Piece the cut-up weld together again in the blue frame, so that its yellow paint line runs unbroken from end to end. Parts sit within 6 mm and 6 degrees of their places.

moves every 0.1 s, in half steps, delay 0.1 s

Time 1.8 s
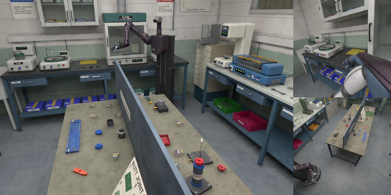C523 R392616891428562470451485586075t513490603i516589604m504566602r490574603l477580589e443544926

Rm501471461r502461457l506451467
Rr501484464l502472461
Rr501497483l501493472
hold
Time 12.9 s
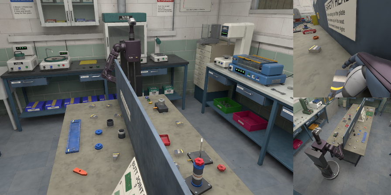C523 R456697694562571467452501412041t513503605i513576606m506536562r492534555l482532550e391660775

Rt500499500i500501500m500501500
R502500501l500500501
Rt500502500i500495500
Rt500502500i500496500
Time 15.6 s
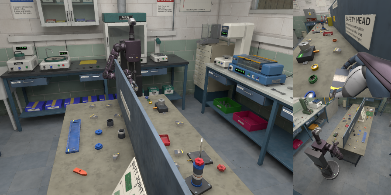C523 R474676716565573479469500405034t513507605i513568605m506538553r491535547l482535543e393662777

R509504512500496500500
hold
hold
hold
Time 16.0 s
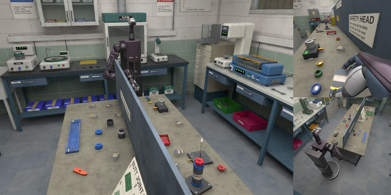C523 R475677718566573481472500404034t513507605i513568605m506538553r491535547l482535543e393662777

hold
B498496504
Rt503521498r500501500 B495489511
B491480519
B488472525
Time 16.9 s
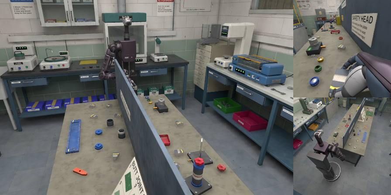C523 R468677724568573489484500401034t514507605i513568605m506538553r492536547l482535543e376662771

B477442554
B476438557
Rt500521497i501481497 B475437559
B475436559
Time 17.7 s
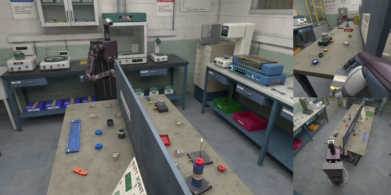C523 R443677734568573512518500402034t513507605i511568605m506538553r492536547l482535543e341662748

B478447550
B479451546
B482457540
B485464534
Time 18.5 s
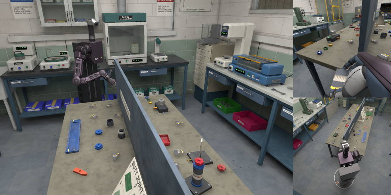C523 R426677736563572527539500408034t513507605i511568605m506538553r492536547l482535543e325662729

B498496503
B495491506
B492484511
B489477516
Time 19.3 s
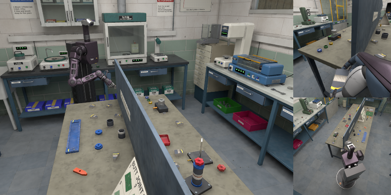C523 R415677734561573532546500411034t511507605i512568605m506538553r492536547l482535543e314662717

Rt503521497 B478450534
B476446537
B475442540
B474439542
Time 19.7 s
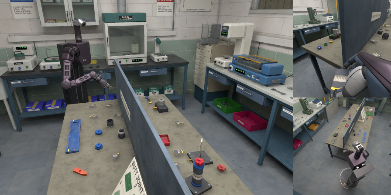C523 R402677729557573538555500417033t511507605i512569605m506538553r492536547l482535543e302662701

B473437543
B472435544
B472435545
B472435545
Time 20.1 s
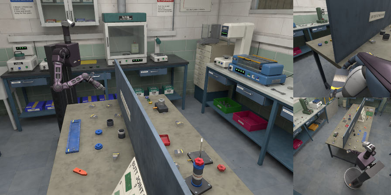C523 R385677721552573545566500425033t512507605i512569605m506538553r492536547l482535543e290662680

B473435545
B473436543
B474439542
B475442540
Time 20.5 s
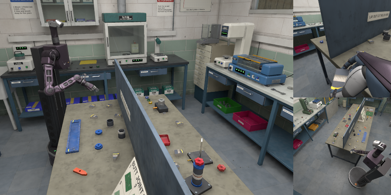C523 R370677711545573552575500434033t512507605i512569605m506538553r492536547l482535543e282662658

B476445538
B477449535
B479453532
Rt503520498 B482459528
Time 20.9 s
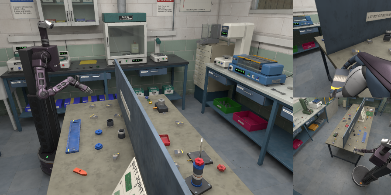C523 R359677701539572557582500443033t512507605i512569605m506538553r492536547l482535543e277662640

B484464525
B487470521
B489476517
B492483512
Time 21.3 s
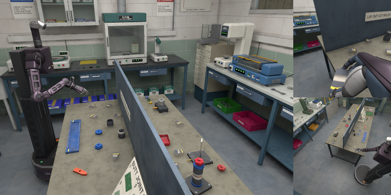C523 R352677694535573559586500449034t513507605i512568605m506538553r492536547l482535543e275662628

B495489507
B498495503
B499497502
B499493504
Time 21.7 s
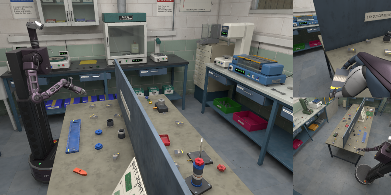C523 R350677692534573560587500450034t513507605i512568605m506538553r492536547l482535543e275662625

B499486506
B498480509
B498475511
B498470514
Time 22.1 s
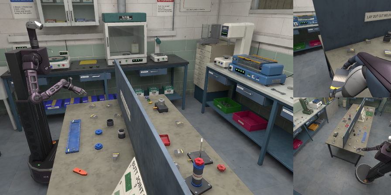C523 R350677688533573561588500452034t513507605i512568605m506538553r492536547l482535543e276662618

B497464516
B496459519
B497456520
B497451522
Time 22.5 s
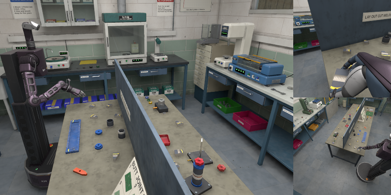C523 R350677677530573562590500457034t513507605i512568605m506538553r492536547l482535543e279662603

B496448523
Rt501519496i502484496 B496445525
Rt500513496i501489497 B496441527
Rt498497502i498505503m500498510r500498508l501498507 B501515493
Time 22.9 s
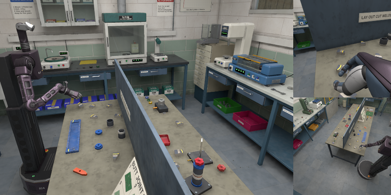C523 R350677662525573564593500463000t515530602i515546602m506538553r492536547l482535543e285662582

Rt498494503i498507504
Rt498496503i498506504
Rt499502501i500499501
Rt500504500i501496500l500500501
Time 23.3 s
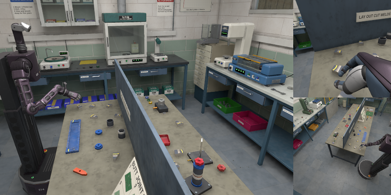C523 R348677672526574562593499462004t513527604i513551605m506536562r492534555l482533549e283664595

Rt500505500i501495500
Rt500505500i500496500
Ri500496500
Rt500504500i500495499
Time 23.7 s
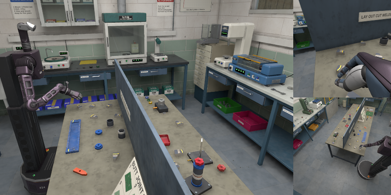C523 R351677663526572564592501461000t513533604i514546606m506536562r492534555l482533550e282662590

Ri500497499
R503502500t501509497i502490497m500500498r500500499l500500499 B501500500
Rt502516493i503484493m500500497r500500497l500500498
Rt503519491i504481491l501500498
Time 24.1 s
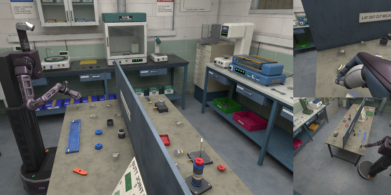C523 R350677665527573563592500461000t513535604i514543605m506536562r492534555l482533550e282662590

Rt502519492i503481491m500500497l501500498
Rt503518492i504483491m500500497r500500498l501501498
R496498502500502500500t503515493i503485493l500500499
R492494494500506500500t502499498i501500499m500500501r500500499
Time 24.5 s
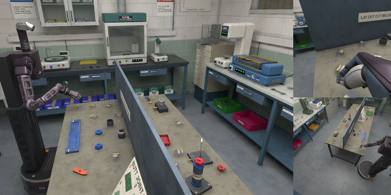C523 R350677665527573563592500461000t511536604i514542605m506536558r492534552l483533547e282662590

R485492486500512500500t501475502i499525503m500500504r500500502l500500501
R479498479501518498500t501464501i498537502m499500505r500500502
R472510474501524498500t501465501i499533501l500500501
R466528469501528498500t501479499i500519498r500500502l500500501
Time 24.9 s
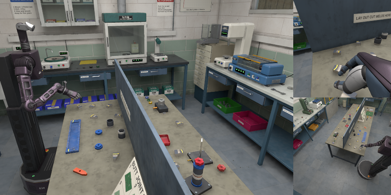C523 R347676662533572561588500453028t512512606i513569608m505536561r492534553l482533548e275663591

R467544470501528498500t500492499i500507498l500500501
R475556476500522500500i500505498r500500502l500500502e449500501
R485558486500514500500
R495548494t500501500
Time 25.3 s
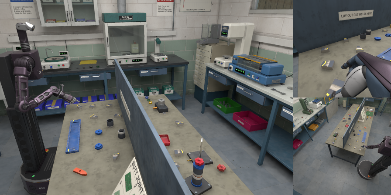C523 R342685656543571555579500438046t512498605i513577607m505536562r492534555l482533549e265663591

R497536498i499503498
R500518500i499503498
Ri499502498
Ri500503498
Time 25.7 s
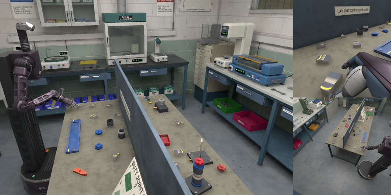C523 R341691655544571555578500437045t512499605i513576607m505536562r492534555l482533550e263663592

Ri500503498
Ri500503498
Ri500503498
R504506505500502500500i500503498
R510516513i500503498
R516524519i500503498
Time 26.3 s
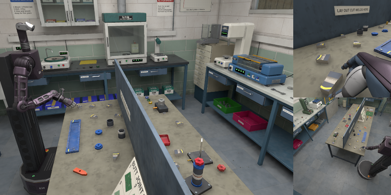C523 R342693656544571554577500437044t512499605i513576607m505536562r492534555l482533550e263664593

R517526520t500501500i500507498
R516522519t500503500i500505498
R512518517i500505498
R507510510i500503498
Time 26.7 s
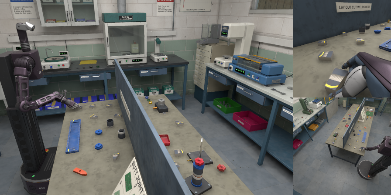C523 R345697659544571554577500437043t512501605i513577607m505536562r492534555l482533550e265666597

R504504505t500501500i500503498
Ri500503498
Rt500501500i500507498
Rt500507500i500501500m500500499r500500499l500500499
Rt500504500i500503498m501500500r500500501l501500500
Rt500504500i500502499r500500501
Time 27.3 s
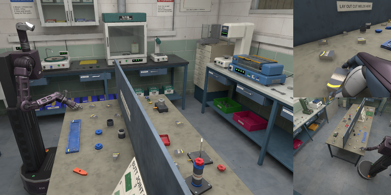C523 R346698660544571554577500437039t512505605i513578607m505536562r492534555l482533550e266666598

Rt500503500i500503499r500500501l500500501
Ri500503498
Rt500503500i500503498
Rt500503500i500503498
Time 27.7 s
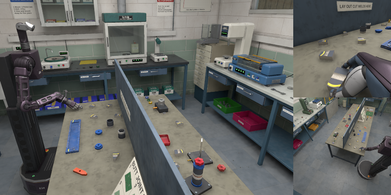C523 R345698660544571554577500437035t512509605i513577607m506536562r492534556l482533550e266666598

Rt500503500i500508498
Rt500503500
Rt501503500i500502500r500500499l500500499
Rt501511499i500490502m500500498r500500497l501500498
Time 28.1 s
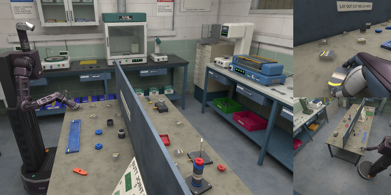C523 R345698660544571554577500437035t512511605i513582606m506536562r492534556l482533550e266666598

Rt501518497i500481502m500500497
Rt501517497i500482501l501500498
Rt501517496m500500497r500500498l501500498
Rt502519496i501487500m500500497r500500498
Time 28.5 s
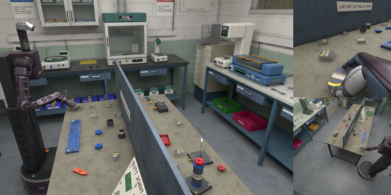C523 R345698660545571554577500437031t512512605i513575607m506536559r492534553l483533548e266666598

Ri501488500r500500498l500500498
Ri500489500m500500497r500500498l500500498
hold
Ri500489500m500500497r500500498l500500498
hold
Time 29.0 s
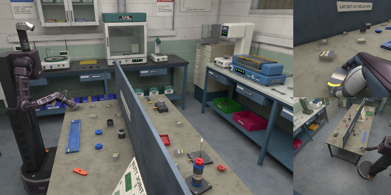C523 R345698660544571554577500437031t513512605i513575608m506536554r492534550l482533545e266666598

Ri500489500m500501498r500500498l500501498
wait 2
Rt501514498i500492500r500501499
Rt500504500i500498501r500500501
Rt500499500i500502500r500500501
Rt500497500i500504499l500500501
Rt500497500
Rt500498500
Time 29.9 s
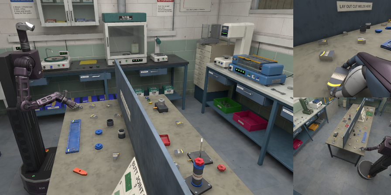C523 R345698660544571554577500437035t513509605i514576607m506537553r492534549l482534544e266666598

hold
Ri500504499
R500498503t500491500i500507499m500499502r500500501l500499501
R500486503t500486500i500511498m500500505r500500503l500499502
R498474499i500511497m500499506l501498502e506498492
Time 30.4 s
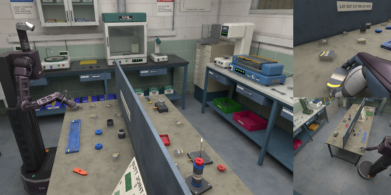C523 R345697660544571554577500437041t513504605i514578607m506537554r492534550l482533545e266666598

R490466487i499508497m500500505l500500504e500494480
R483466477i499503499m499500505r500500502e491490468
R481482473i499498501
R484500475i500497501r500500502
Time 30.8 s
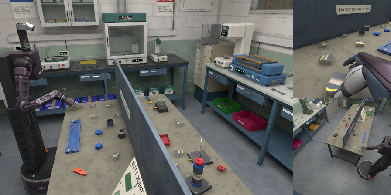C523 R343691656544571554577500437056t513494605i513587604m505536561r492534553l482533548e264664593

Rm500500501l501500501
Rr500500502
hold
Ri500501500
Rt500501500i500499500
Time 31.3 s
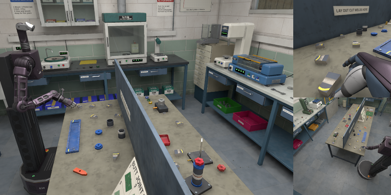C523 R342692654544571554577500437054t513494605i513584605m505536562r492534555l483533550e263663591

R502506507498498499500t500504500i500495500
R509516514t500504500
R515522524t500504500
R518526526t500504501i500496501
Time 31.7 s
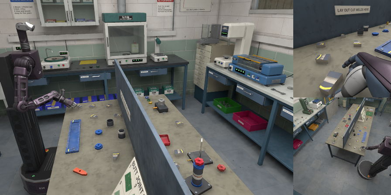C523 R343694656544571554578499437047t513498605i513579605m505536562r492534555l483533550e264664594

R516522522t500510501i500490501m500500498r499500498l500500499
R512518517t500501500i500497500m501500500r499500500l500500501
R507510510t500507500i500492500m500500499r500500499l500500499
Rt500513499i501487499m500500497r500500498l500500498
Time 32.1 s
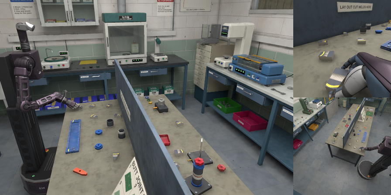C523 R346698660544571554578499437039t513503605i513573606m506536562r491534555l482533550e266666597

Rt500499500i500499500m500500501r500500501l500500501
Rt500494499i500503499l500500501
Rt500502499i500495499m500500502r500500501l500500501
Rt500513499i501486498m500500498r500500498l500500498
